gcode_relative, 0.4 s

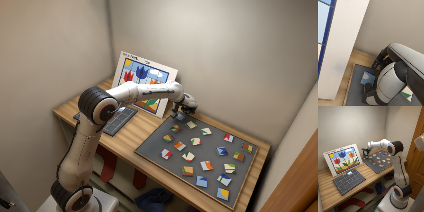R 728 -207 38, 6 11 -99, 89 -45 1, 31, tips 22 30 157, 23 103 159, 9 62 105, -14 57 94, -30 55 85. Base. Camera -213 -435 858, 73 28 -62, 39 -92 4

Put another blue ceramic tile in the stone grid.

G91 G1 X1.7 Y0.8 Z-12.8 A0.0 B0.0 C0.0 S31.0
